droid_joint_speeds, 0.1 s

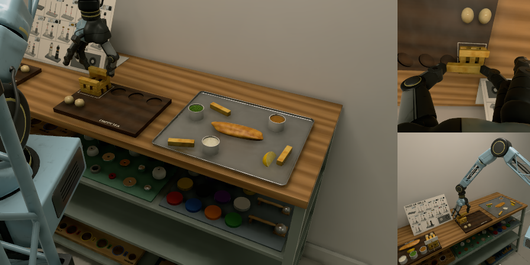R joints 6 46 15 94 -14 42 -55, 777 60 975, 1 2 -100, 35 94 2, 75, tips 0 -51 176, 30 114 166, 0 47 178, -30 113 166. Torso joints 606. Camera -404 -406 1600, 80 8 -60, 10 -99 1

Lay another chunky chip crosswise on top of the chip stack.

[-0.11, 0.13, -0.02, -0.12, -0.02, -0.01, 0.08, 0.61, 0.000, 0.000, 0.000, 0.000, 0.000, 0.000, 0.000, 0.000, 0.000, 0.000, 0.000, 0.000, 0.000]
